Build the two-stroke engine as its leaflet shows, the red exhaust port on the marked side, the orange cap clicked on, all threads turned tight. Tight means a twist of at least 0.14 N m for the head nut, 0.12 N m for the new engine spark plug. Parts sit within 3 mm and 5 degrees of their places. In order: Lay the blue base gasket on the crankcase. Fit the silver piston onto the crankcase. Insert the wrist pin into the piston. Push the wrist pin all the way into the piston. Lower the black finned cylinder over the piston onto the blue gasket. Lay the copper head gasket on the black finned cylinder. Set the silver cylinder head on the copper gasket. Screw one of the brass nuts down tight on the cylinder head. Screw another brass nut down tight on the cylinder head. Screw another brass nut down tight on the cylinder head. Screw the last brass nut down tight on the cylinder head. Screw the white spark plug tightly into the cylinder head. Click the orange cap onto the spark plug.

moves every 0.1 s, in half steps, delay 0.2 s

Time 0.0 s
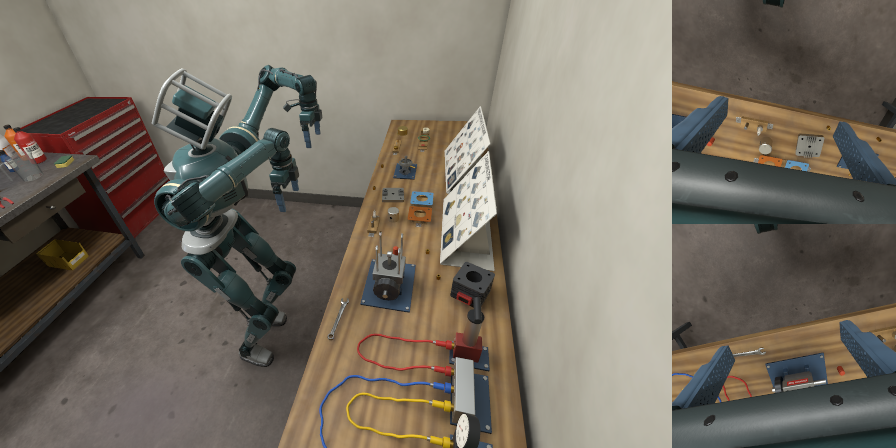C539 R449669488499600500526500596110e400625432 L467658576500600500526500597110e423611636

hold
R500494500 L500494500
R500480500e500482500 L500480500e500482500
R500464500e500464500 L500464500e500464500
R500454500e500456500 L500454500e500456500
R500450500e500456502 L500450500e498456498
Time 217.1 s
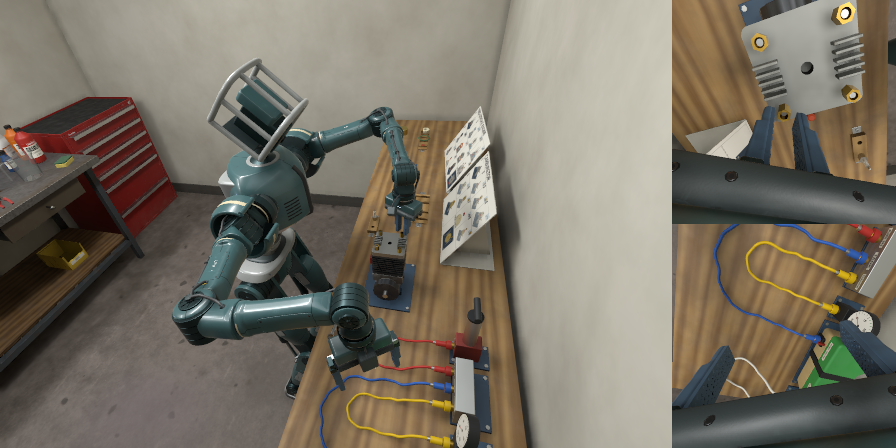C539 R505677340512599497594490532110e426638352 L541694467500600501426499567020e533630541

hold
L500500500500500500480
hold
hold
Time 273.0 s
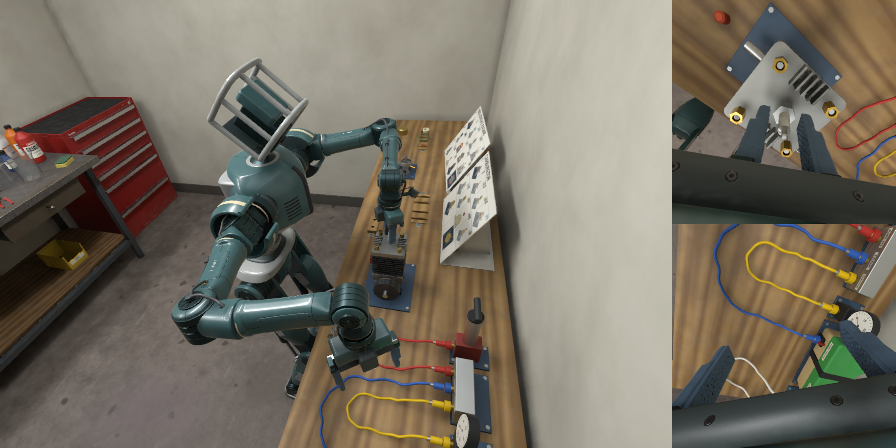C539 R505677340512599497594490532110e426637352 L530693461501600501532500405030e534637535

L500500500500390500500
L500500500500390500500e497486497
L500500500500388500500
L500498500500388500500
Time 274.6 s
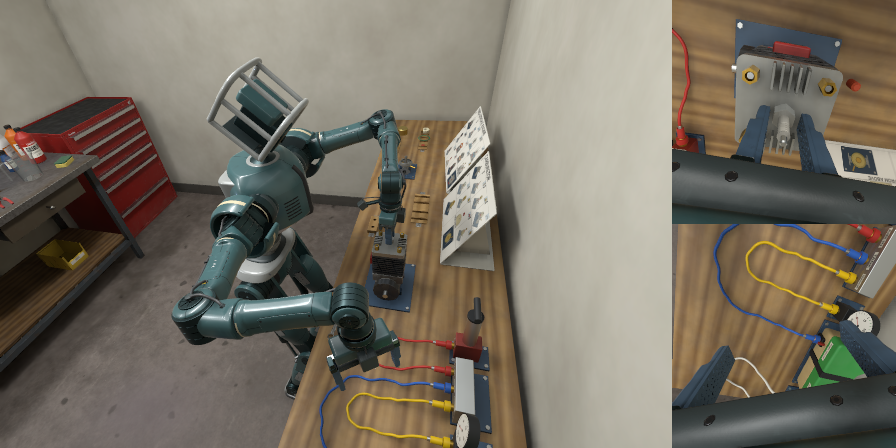C539 R505677340512599497594490532110e426637352 L530696461501600501533499595030e533630535

hold
L500500500500500500495
hold
L500500500500500500495
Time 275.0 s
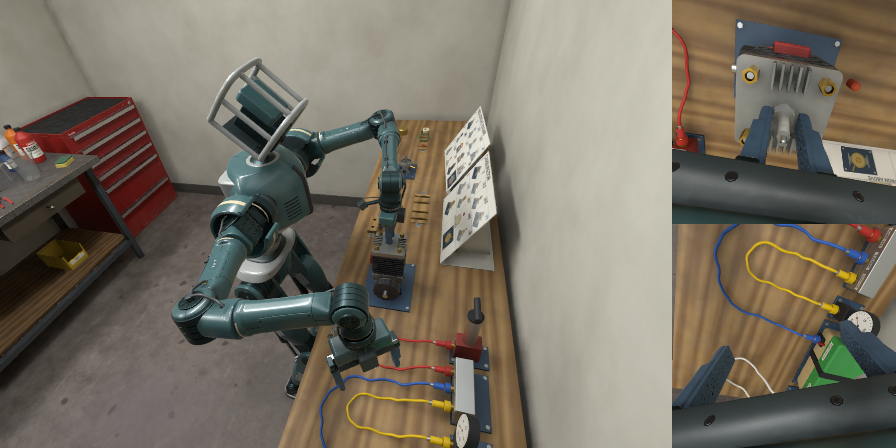C539 R505677340512599497594490532110e426637352 L530696461501600500532499595021e533630535

hold
L500500500500500500495
L500500500500524500504
L501500502500566500500
L501500502500596500500e502510501
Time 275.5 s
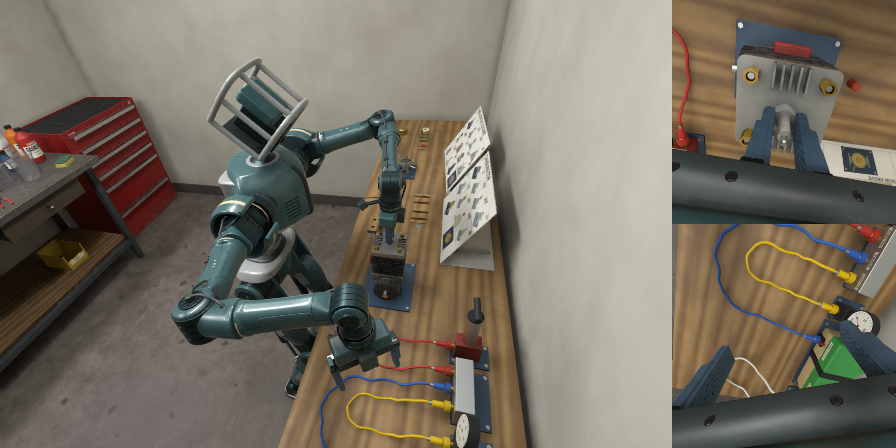C539 R505677340512599497594490532110e426637352 L530696461501600500534499594020e533630535

L501500502502606499500
L501500502502608499500
L501500502502608499500e502510499
L501500502502606499500
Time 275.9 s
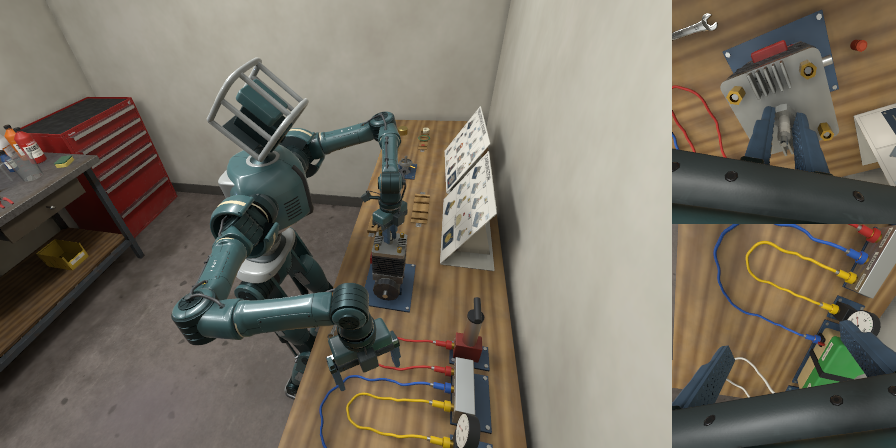C539 R505677340512599497594490532110e426637352 L530696461501600500587499549020e534633535

L501500502502606499500
L501500502502608499500e502508499
L501500502502608499500
L501500502502606499500
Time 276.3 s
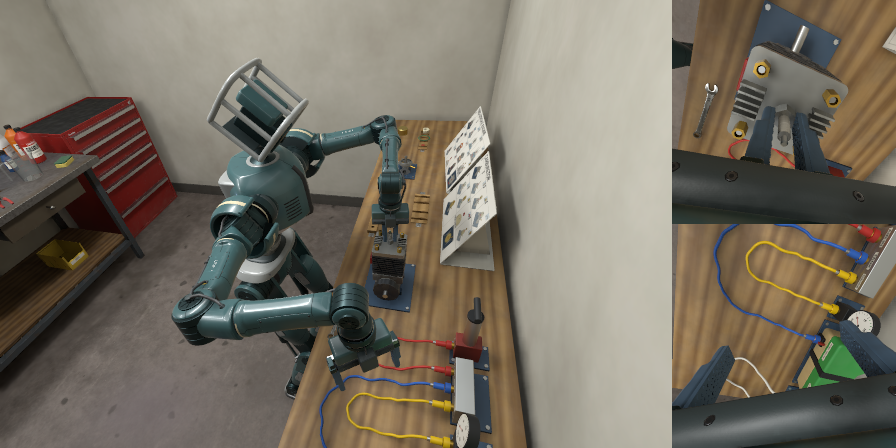C539 R505677340512599497594490532110e426637352 L530696460501600500596499471020e534636535

L501500502502606499500e501510498
L501500502502608499500
L501498502502608499500e501504502
L501498502502608501500
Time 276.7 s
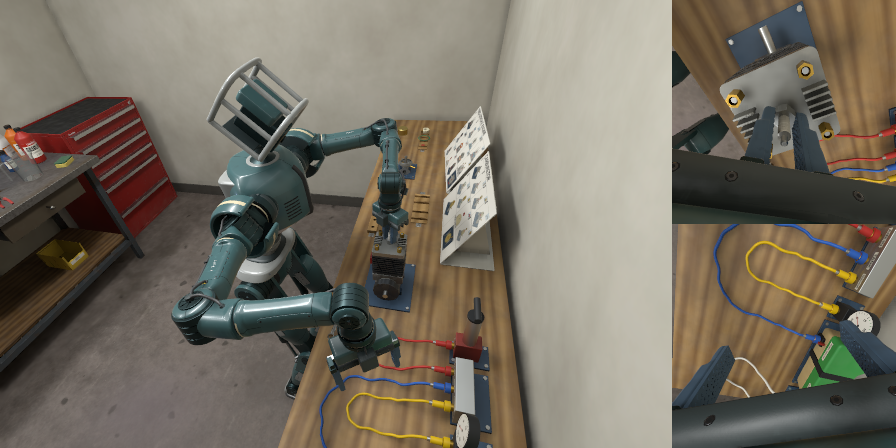C539 R505677340512599497594490532110e426637352 L530696461501600501554500416020e534638535

L502498501502608501500
L502498501500608500500e501504502
L502498501500608500500
L501498502500606500500
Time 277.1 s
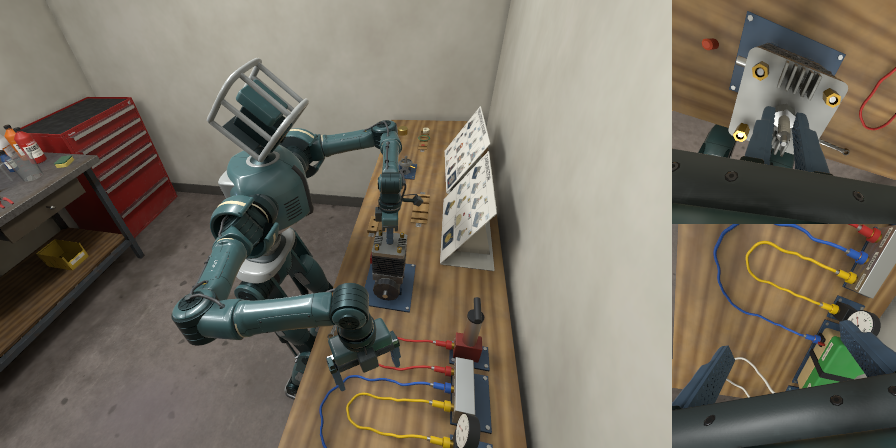C539 R505677340512599497594490532110e426637352 L530696461501600501467501406020e535640536

L501498502500606500500e501504502
L501498502502584499500
L502498499502542499500
L502498499500514500504
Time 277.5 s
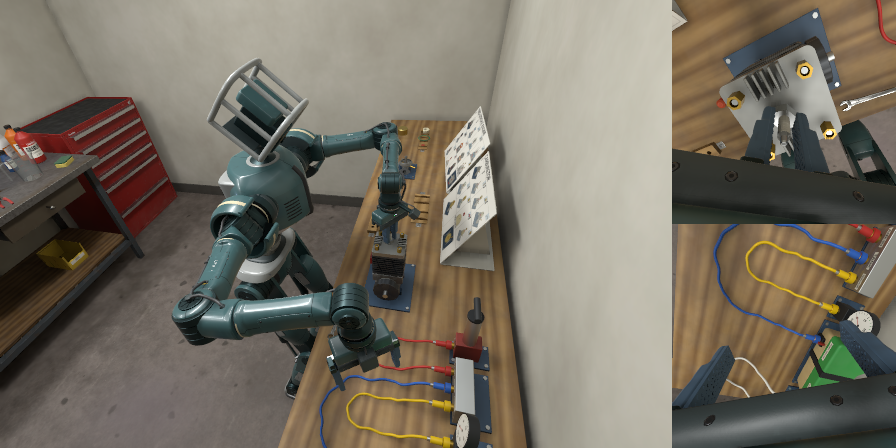C539 R505677340512599497594490532110e426637352 L530696461501600500414501449020e535641536

hold
hold
hold
hold
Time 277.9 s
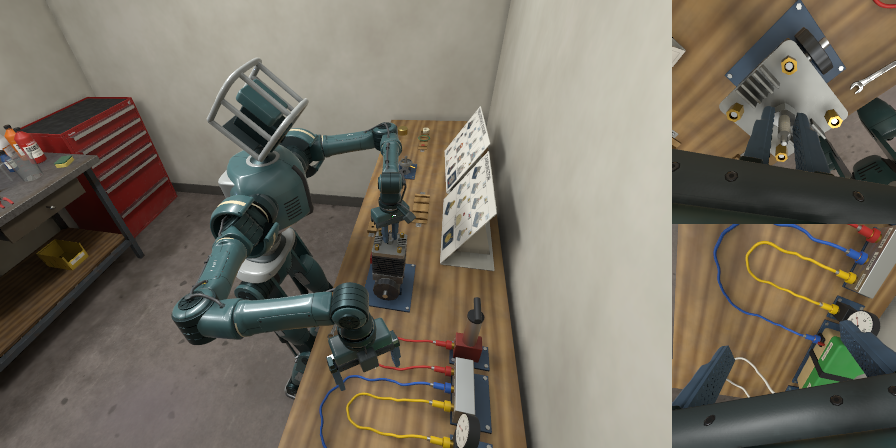C539 R505677340512599497594490532110e426637352 L530696461501600501406501465021e535641536

L502498499499502498510
L502498499499502498509
hold
hold
hold
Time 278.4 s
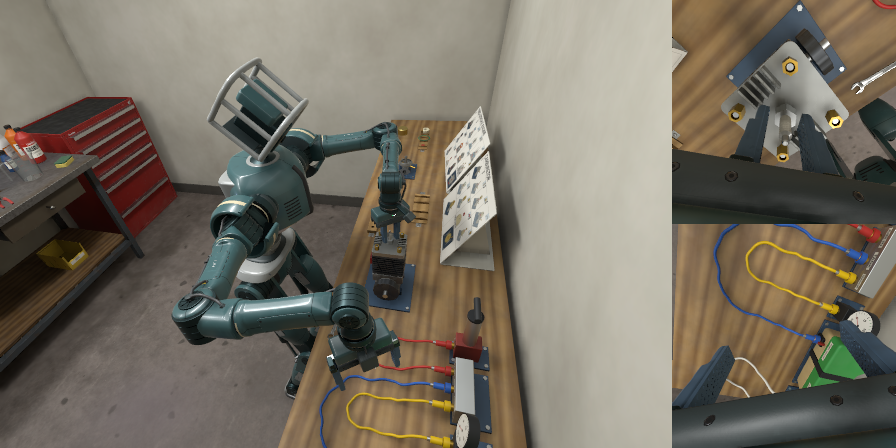C539 R505677340512599497594490532110e426637352 L530696461501600501406501465030e535641536

hold
L498492501
L498480501
L500462500
L501450502501496502500
L501442510501484502500
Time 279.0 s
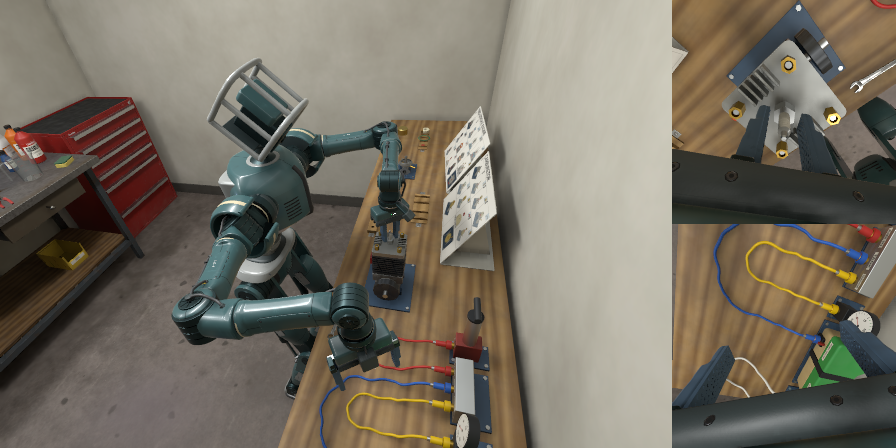C539 R505677340512599497594490532110e426637352 L530693461501600501406502466030e535639536

L504442522500470500510e493464521
L509458537500448500500e494470537
L513476550500428500500e494480552
L515500558500416500500e494494560
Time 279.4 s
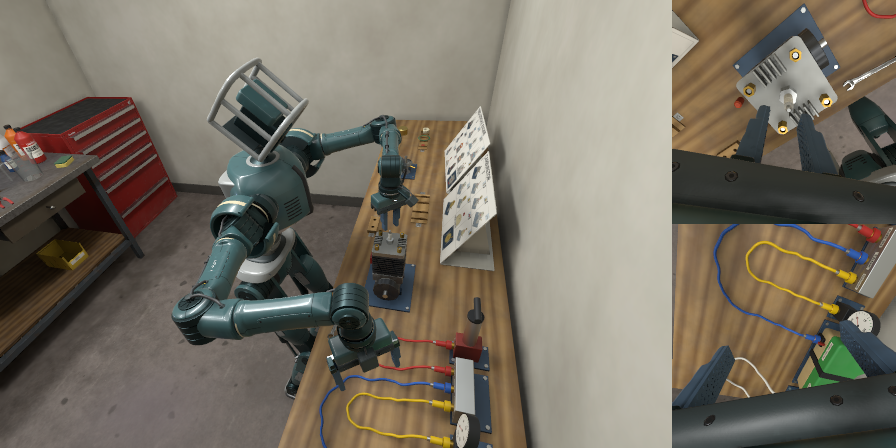C539 R505677340512599497594490532110e426637352 L531680464501600501413501451037e533633540

L516518562500410500500e494504564
L515536565501406502500e492512567
L514548563501408502500e490518567
L516564562500408500500e489528564
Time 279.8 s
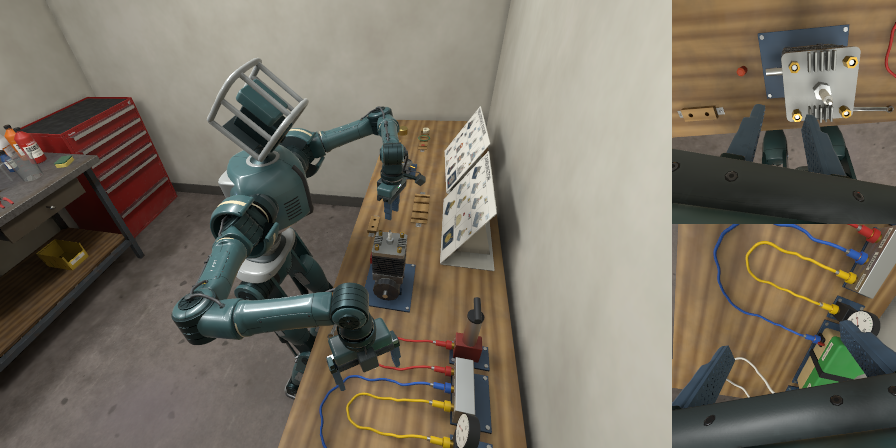C539 R505677340512599497594490532110e426637352 L534681475501600500452501412040e532632550

L516578562500410500500e487532562
L513596559500416500500
L513610552500424500500
L510620543500436500500
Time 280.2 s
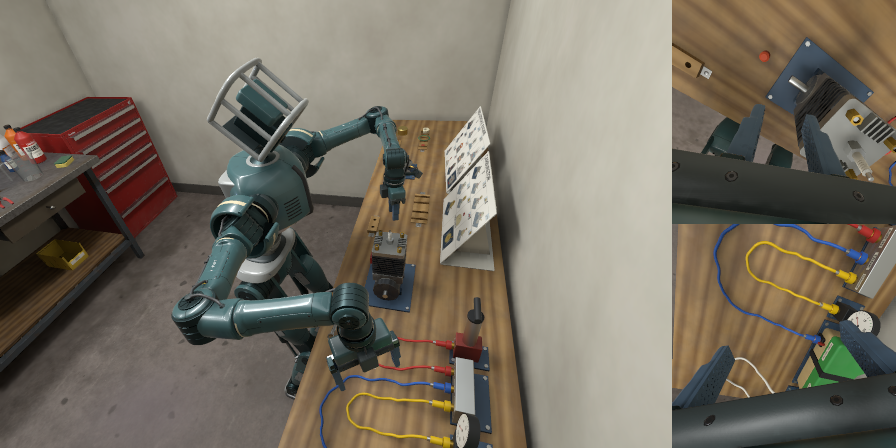C539 R505677340512599497594490532110e426637352 L537694489500600500520500402040e530638564

L508620533500452500500
L504608522500470500500e497546505
L503590512500482500500e501534496
L502562506500492500500
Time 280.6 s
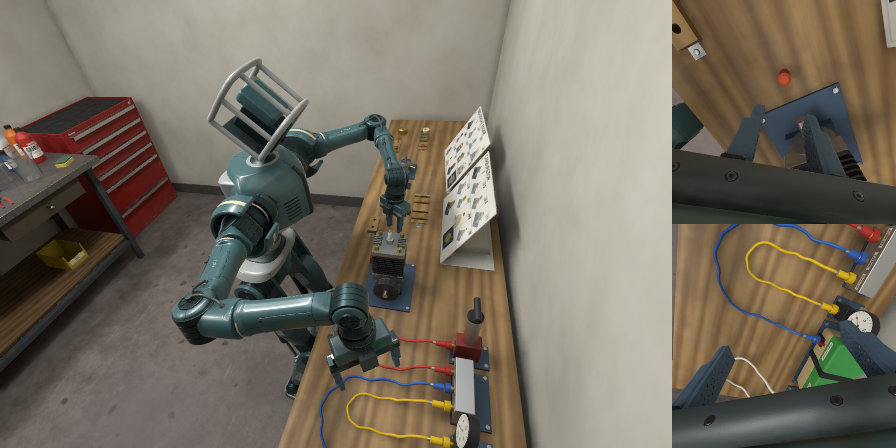C539 R505677340512599497594490532110e426638352 L539722499500600500565500424040e528652572

L501536502500496500500
L500514500
hold
hold
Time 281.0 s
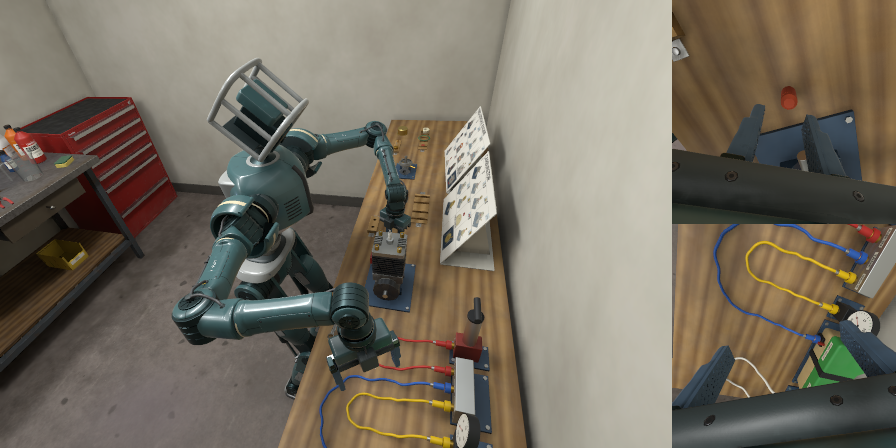C539 R505677340512599497594490532110e426637352 L539734500500600500569500428040e528655571

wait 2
L502502499
L504506499
L506512498
L508518498
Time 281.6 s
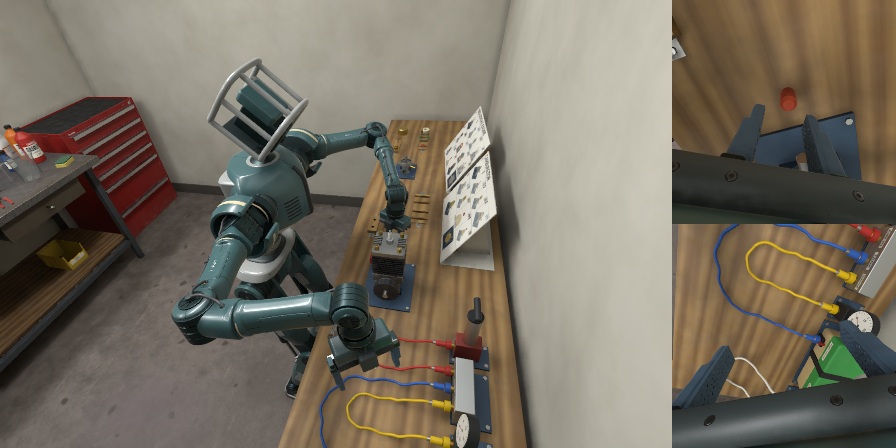C539 R505677340512599497594490532110e426637352 L540735500500600500569500428040e528656571

L506530500
L502542501
L500546500
L500544500
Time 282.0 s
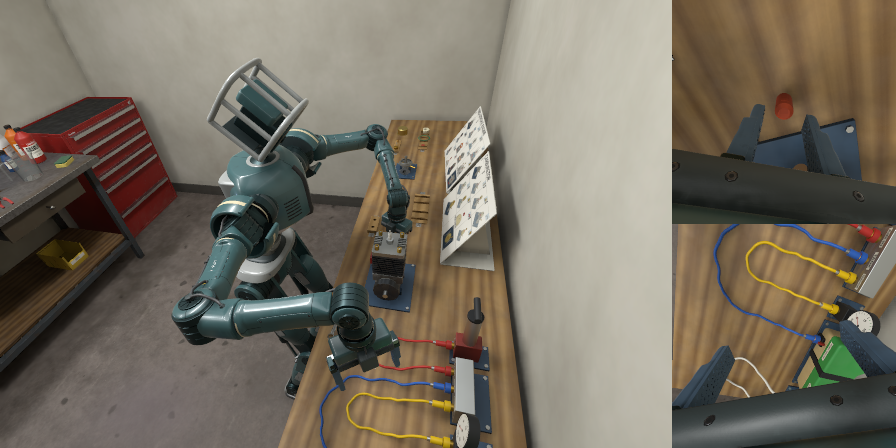C539 R505677340512599497594490532110e426637352 L541741500500600500569500428040e528659569

L500532500
L500518500
hold
hold
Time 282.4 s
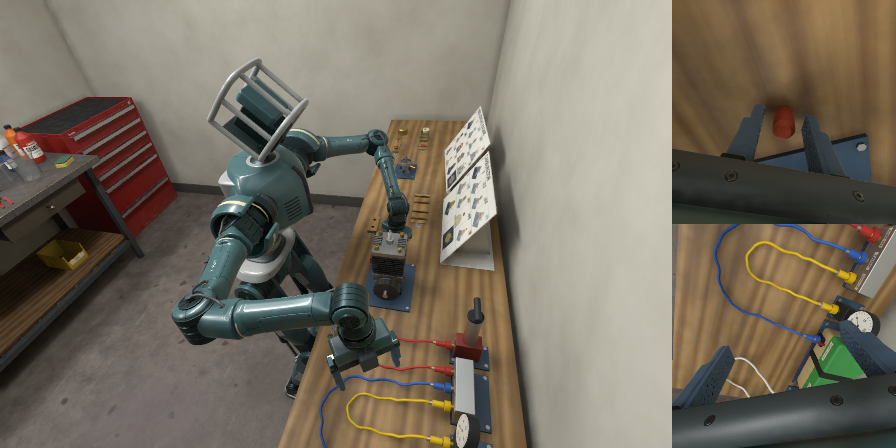C539 R505677340512599497594490532110e426637352 L541748500500600500569500428040e528663568

L502500499499500498460
hold
L500500500
hold
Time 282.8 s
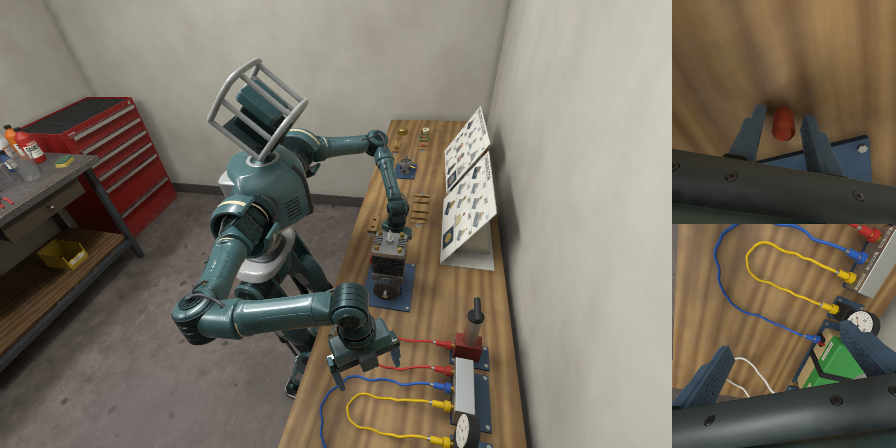C539 R505677340512599497594490532110e426637352 L541749500501600500569499428028e528663568

hold
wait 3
L500494500
L500486500
L500470500
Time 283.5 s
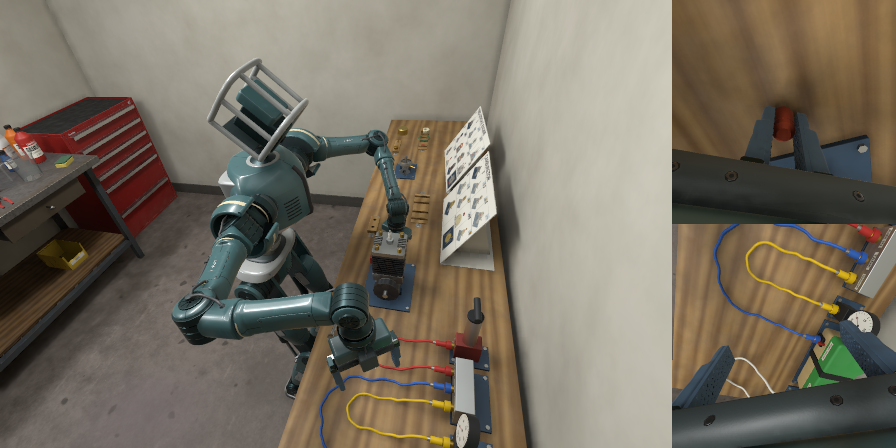C539 R505677340512599497594490532110e426637352 L541749500501600500569499428020e528663568

L499452498e502472506
L499426496501498502500e502456508
L496406495501496502500
L496390487500490500500
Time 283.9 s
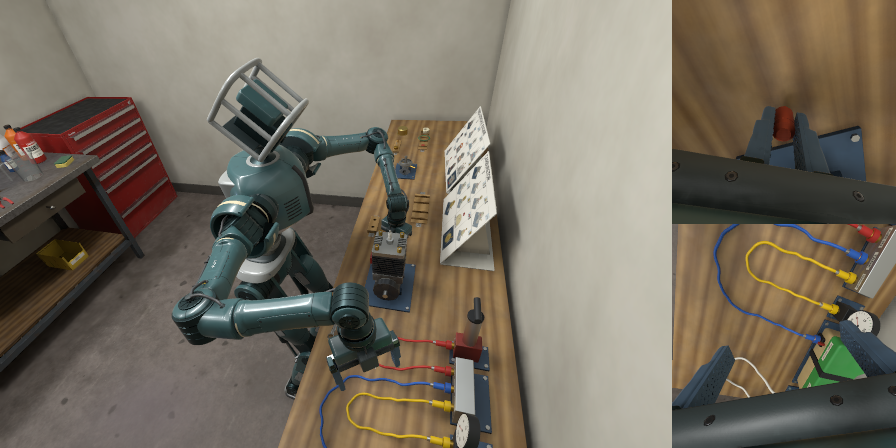C539 R505677340512599497594490532110e426637352 L541742500501600500569499428020e528660569

L494384479500484500500
L492382471502478501500
L489382462502472501500e510446470
L488388451500464500500e511442457
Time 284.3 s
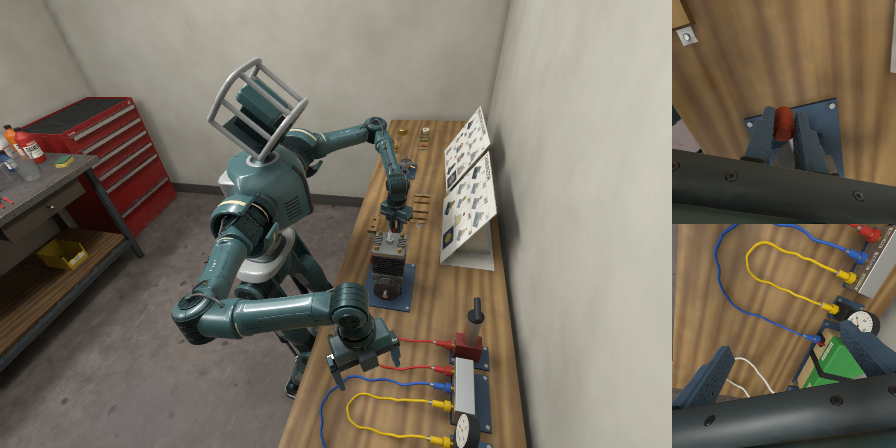C539 R505677340512599497594490532110e426637352 L540719497501600499575499433020e528649570

L486394444500458500500e510444449
L481398433500448500500e509442437
L478408425500442500500
L476426417500438500500
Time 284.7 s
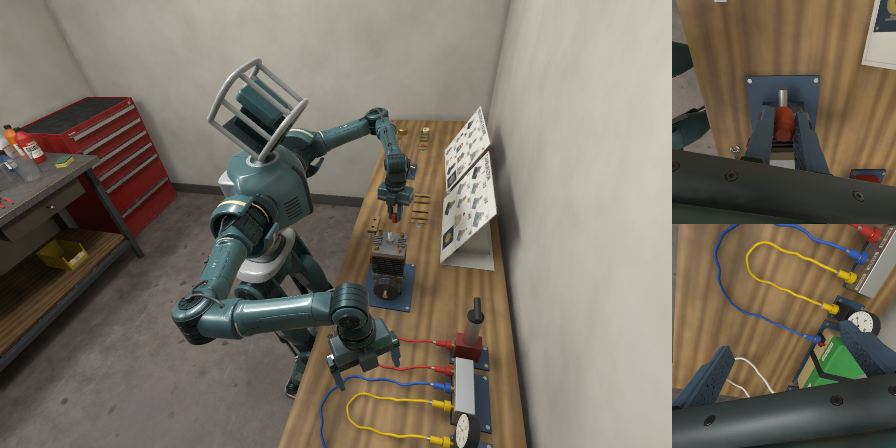C539 R505677340512599497594490532110e426637352 L537694487501600500589500455020e531637562

L477444413500434500500
L480474425500442500500
L485496442499454498500
L490510465498472499500
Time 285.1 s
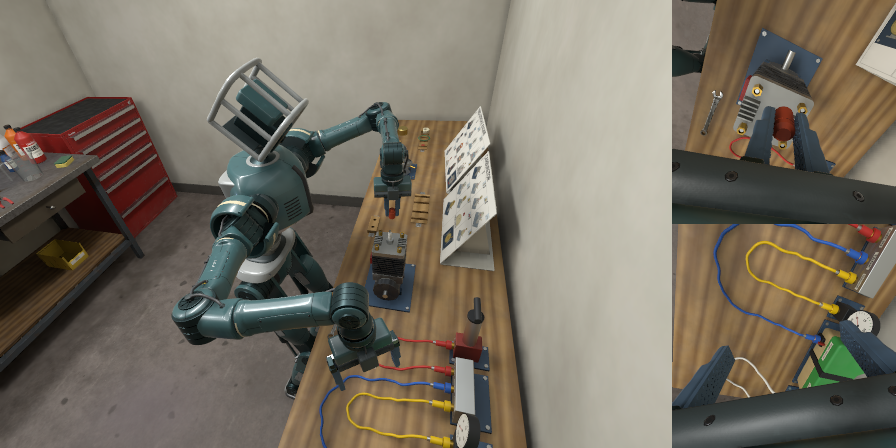C539 R505677340512599497594490532110e426637352 L532677467501600501600499505020e531625540

L495512483498486501500
hold
hold
L500502500
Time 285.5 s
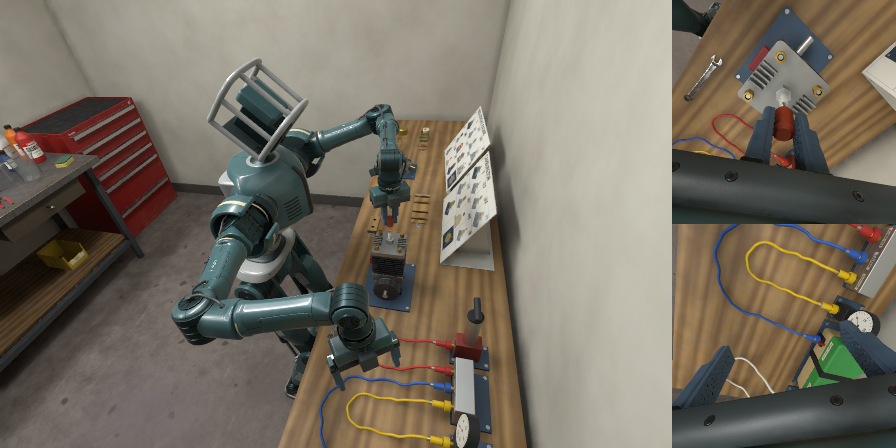C539 R505677340512599497594490532110e426637352 L530678461501600501597499524020e531625536

hold
hold
hold
L501508502e499496502
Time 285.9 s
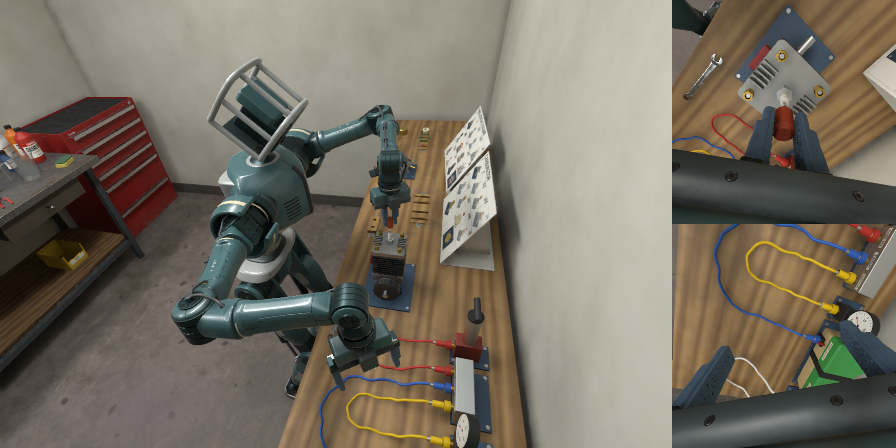C539 R505677340512599497594490532110e426637352 L530679461501600501597499524020e531626536

L501516504
L501518502
L501520502499500498500
L501520502
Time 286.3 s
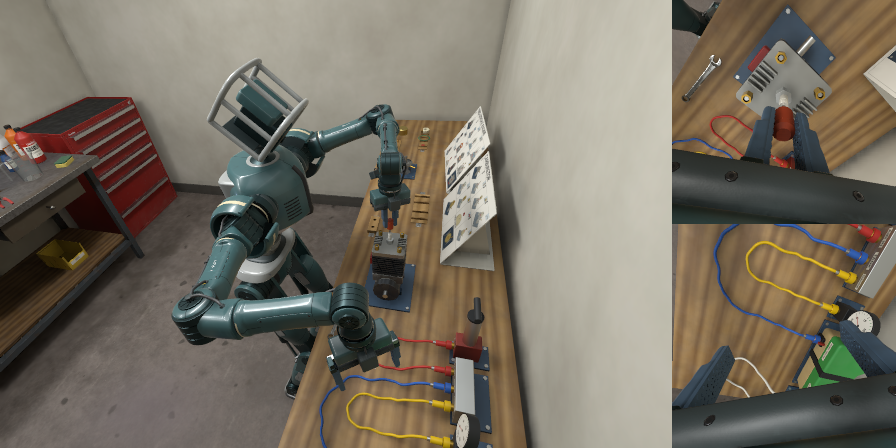C539 R505677340512599497594490532110e426637352 L530681461501600501597499523020e531625536

L500518500
L500518500
L500520500
L500518500
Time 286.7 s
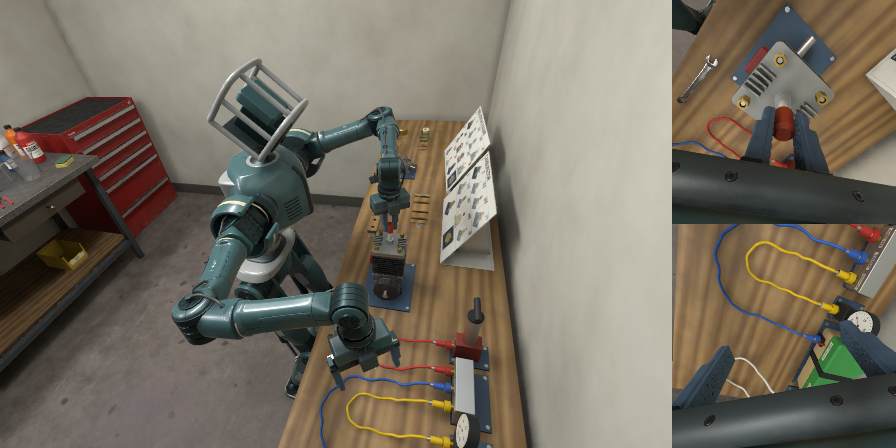C539 R505677340512599497594490532110e426637352 L530685461502600500597498523020e532627536

L500514500
hold
hold
hold
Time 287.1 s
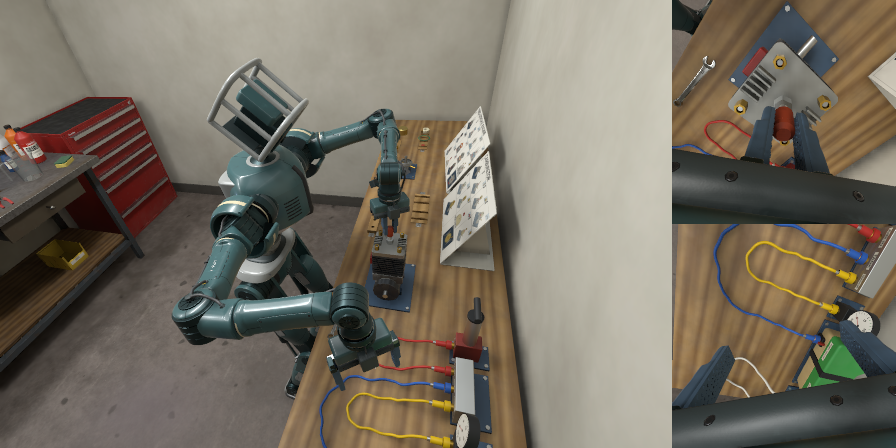C539 R505677340512599497594490532110e426637352 L530689461502600501597498523020e533629536

L500502500
L500506500
L500512500
L502514499
L502522499
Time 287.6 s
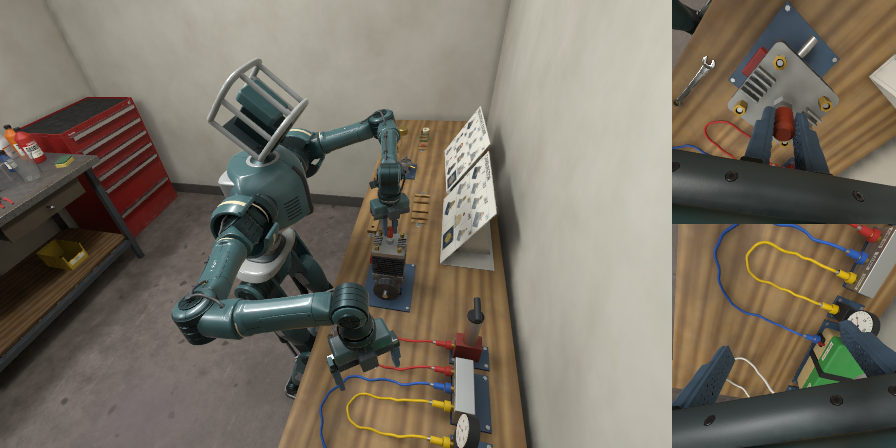C539 R505677340512599497594490532110e426637352 L530689461502600500597498523020e533630536

L502528499
L500530500
L501532502
hold
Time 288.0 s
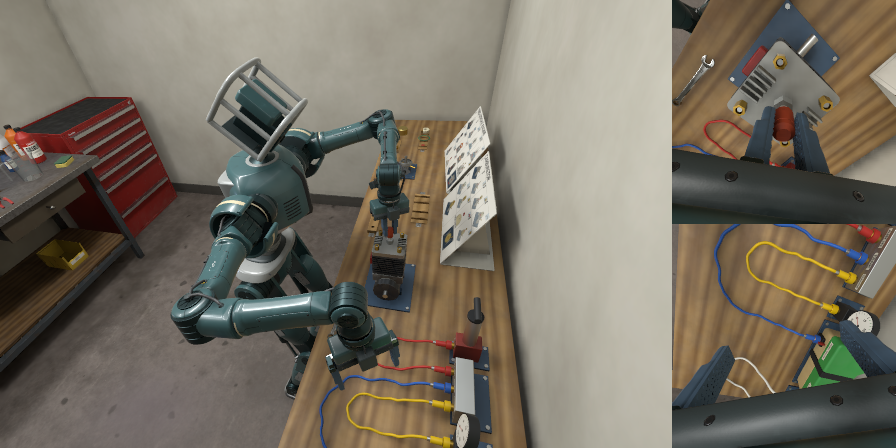C539 R505677341512599497594490532110e426637352 L530690461502600500597498523020e533630536

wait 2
L501522502
L501518502
L501512502
L501504502
L501500502
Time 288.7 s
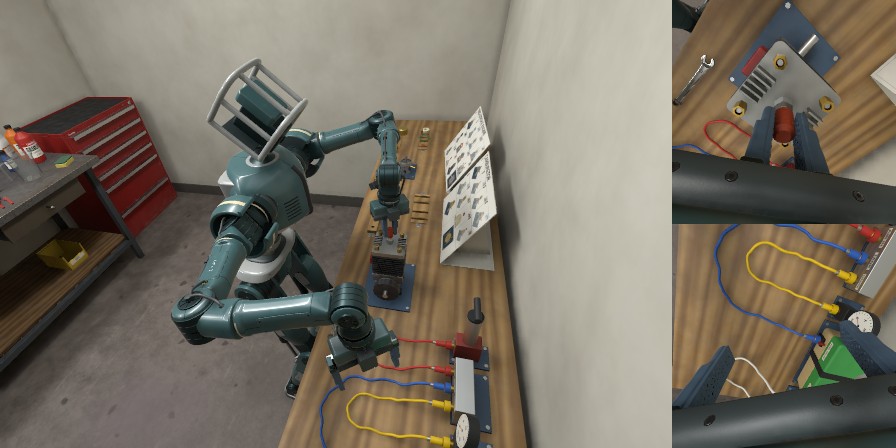C539 R505677340512599497594490532110e426638352 L530690461502600499597498523020e533631536

L501496502
hold
hold
L501496502502498499520
hold
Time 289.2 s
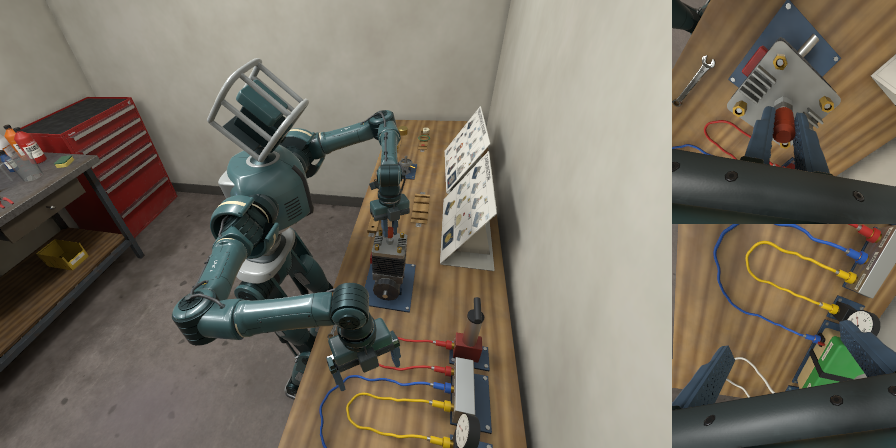C539 R505677340512599497594490532110e426638352 L530690461502600500597499523020e533631536

hold
hold
hold
hold
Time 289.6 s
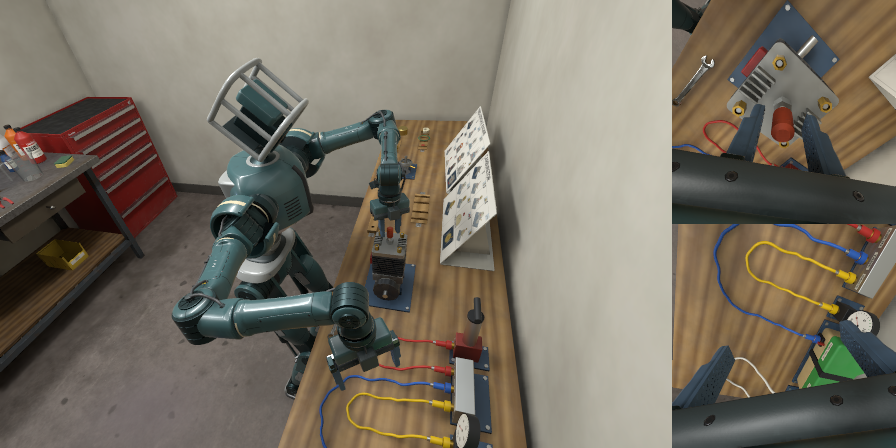C539 R505677340512599497594490532110e426637352 L530689461502600500597498524040e533630536

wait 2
L500492500
L500482500e496486501
L500466500499502502500e495480504
L501452504
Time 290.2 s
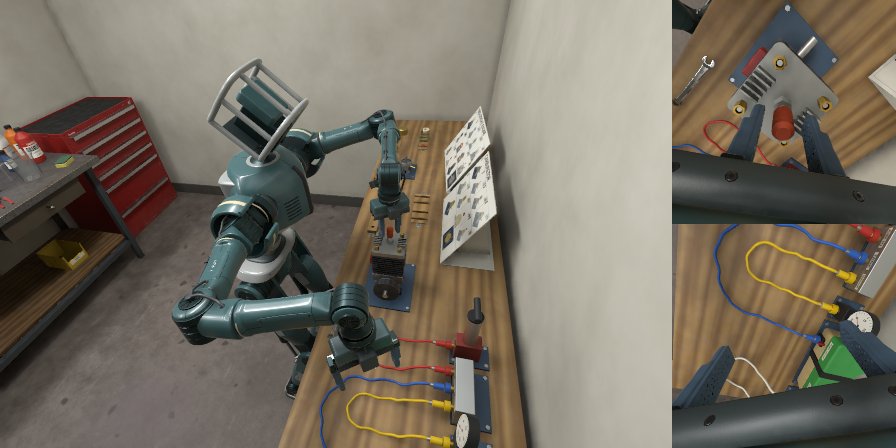C539 R505677340512599497594490532110e426637352 L530688461502600500597498524040e533630536

L506440519500500500500
L511436536
L518440563
L526448590e485484585
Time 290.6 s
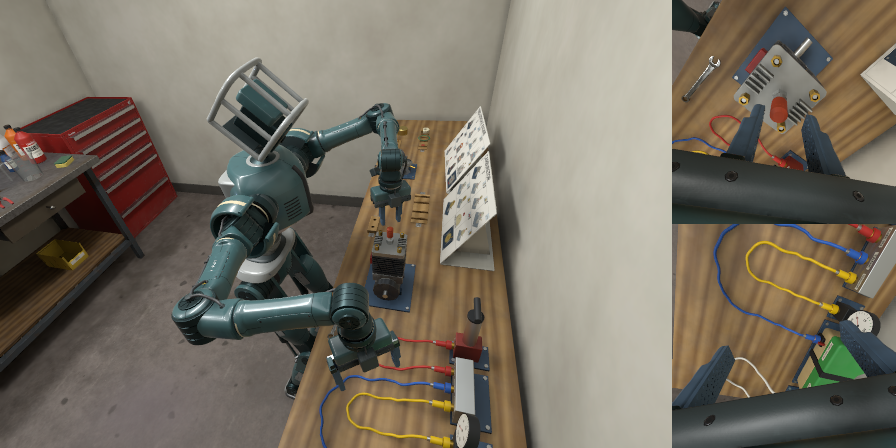C539 R505677340512599497594490532110e426637352 L531675465501600500597499523040e531624541

L531466608e481496599
L534482617e477510607
L533502615e473520601
L531518608
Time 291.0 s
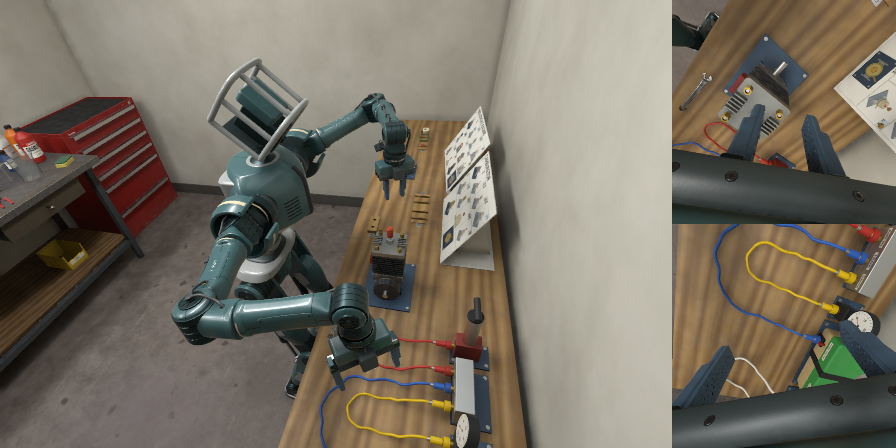C539 R505677340512599497594490532110e426637352 L537667484501600500597499524040e528622556

L526532588
L518538563
L511532536
L504522515
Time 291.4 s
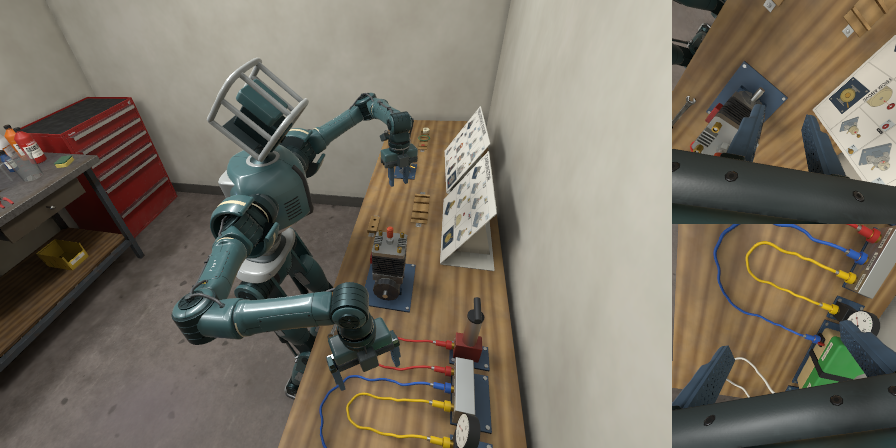C539 R505677340512599497594490532110e426637352 L543673507501600500597499523040e521630578

L501510504
hold
hold
L500500500
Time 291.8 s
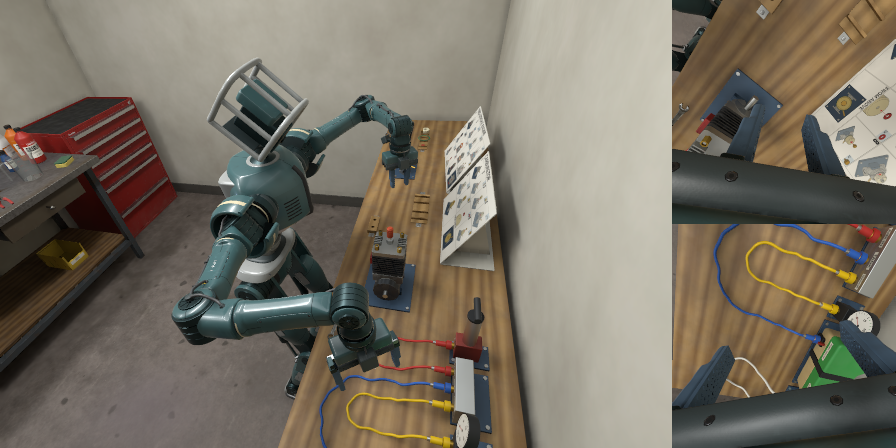C539 R505677340512599497594490532110e426637352 L544676509501600500597499523040e521632580

hold
hold
hold
hold
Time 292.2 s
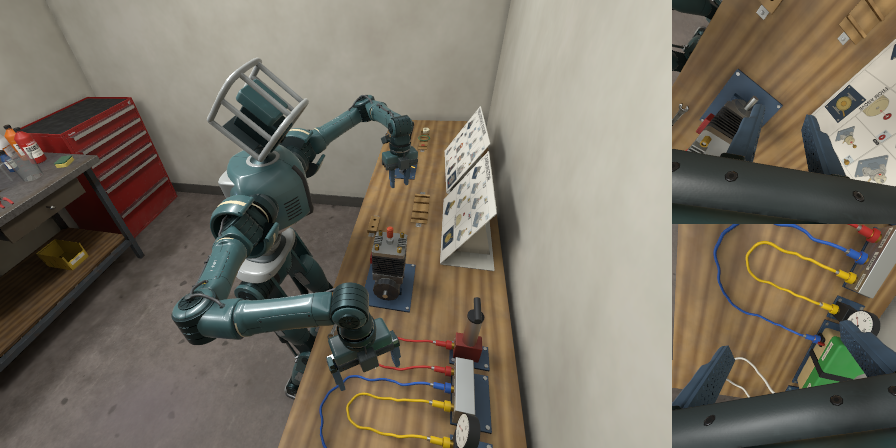C539 R505677340512599497594490532110e426637352 L544676509501600500597499523040e521632580

hold
hold
hold
hold
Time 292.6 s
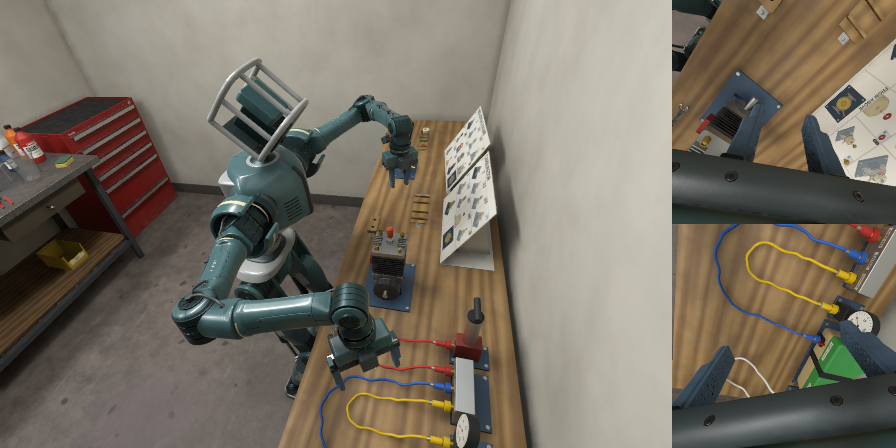C539 R505677340512599497594490532110e426637352 L544676509501600500597499523040e521632580

done
